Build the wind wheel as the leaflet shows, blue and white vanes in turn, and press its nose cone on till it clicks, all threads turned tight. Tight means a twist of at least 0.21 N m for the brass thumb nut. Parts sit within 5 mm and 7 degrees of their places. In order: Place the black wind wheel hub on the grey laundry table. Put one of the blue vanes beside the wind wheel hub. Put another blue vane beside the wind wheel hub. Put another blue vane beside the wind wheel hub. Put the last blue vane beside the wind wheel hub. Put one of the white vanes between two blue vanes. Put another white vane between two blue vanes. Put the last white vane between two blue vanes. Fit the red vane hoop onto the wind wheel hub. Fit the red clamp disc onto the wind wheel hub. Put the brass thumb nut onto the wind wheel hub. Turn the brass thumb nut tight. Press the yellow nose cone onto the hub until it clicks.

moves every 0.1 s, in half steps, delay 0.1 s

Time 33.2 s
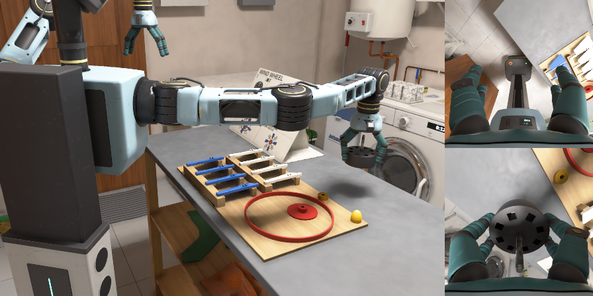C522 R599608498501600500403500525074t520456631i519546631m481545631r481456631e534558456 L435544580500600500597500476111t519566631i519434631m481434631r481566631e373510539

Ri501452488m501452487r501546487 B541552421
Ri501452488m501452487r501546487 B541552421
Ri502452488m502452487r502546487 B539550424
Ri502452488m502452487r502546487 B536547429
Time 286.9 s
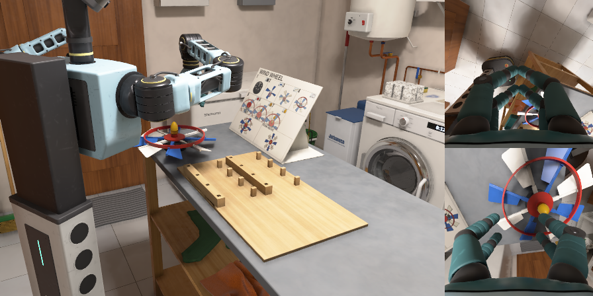C522 R472594597497600501405498470060t519462631i519538631m481538631r481461631e503553527 L361585620500600500566500575000t519505630i519492630m481494630r481507631e303559582

R586478500500518498500
R562484500500512500500
R536492498
hold
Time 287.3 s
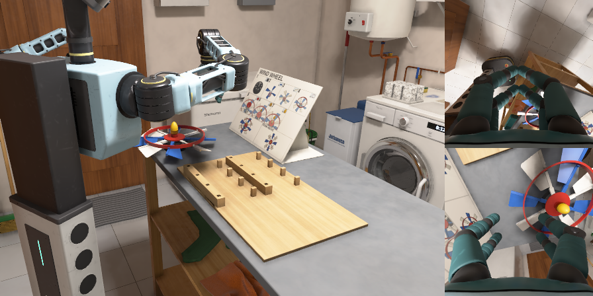C522 R487590598497600501402498480060t519462631i519538631m481538631r481461631e506551524 L361585620500600500566500575000t519505630i519492630m481494630r481507631e303559582

R506498496500502498500
R502498496
hold
Li500503499
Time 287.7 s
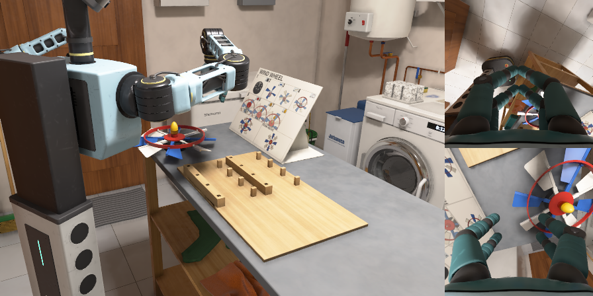C522 R489590598498600501402498481060t519462631i519538631m481538631r481461631e506551524 L361585621500600500566500575000t519505630i519492630m481494630r481507631e303559582

Lt500499500i500502499m500502499r500497499
Lt500508501i500494500m500494501r500505500
Lt500522502i500480501m500480502r500519501
Lt500529501i500473501m500473501r500527501
Lm500477500r500524500
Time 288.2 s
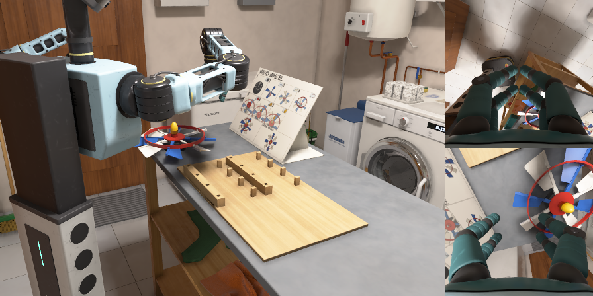C522 R489590598498600501402498482060t519462631i519538631m481538631r481461631e506551524 L361585621499600500566500575009t519513631i519487631m481488631r481511631e303559582

Lr500514499
Lt500504499
hold
Li500500499
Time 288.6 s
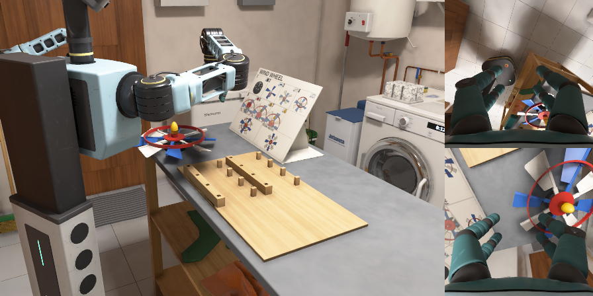C522 R489590598498600501402498482060t519462631i519538631m481538631r481461631e506551524 L361585621500600500566500575054t519535631i519465632m481466631r481534631e303559582

Lt500499500
Li500501500
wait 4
L502498496
L502496494
hold
hold
L502498496
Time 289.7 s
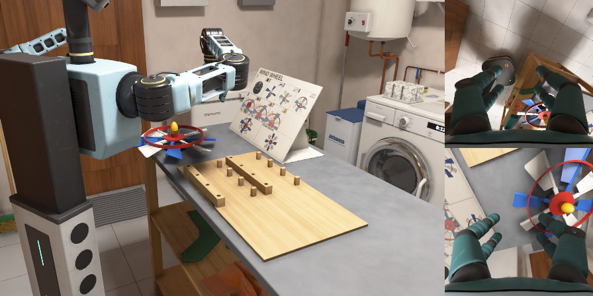C522 R489590598498600501402498482060t519462631i519538631m481538631r481461631e506551524 L362584620499600500566500575052t519534631i519466631m481466631r481534631e303559582

hold
hold
hold
hold
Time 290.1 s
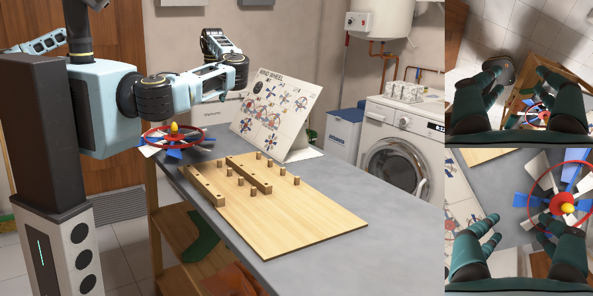C522 R489590598498600501402498482060t519462631i519538631m481538631r481461631e506551524 L362584620499600500566500575052t519534631i519466631m481466631r481534631e303559582

hold
hold
hold
hold
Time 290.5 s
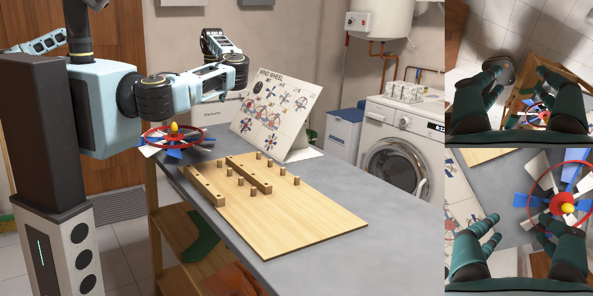C522 R489590598498600501402498482060t519462631i519538631m481538631r481461631e506551524 L362584620499600500566500575052t519534631i519466631m481466631r481534631e303559582

done
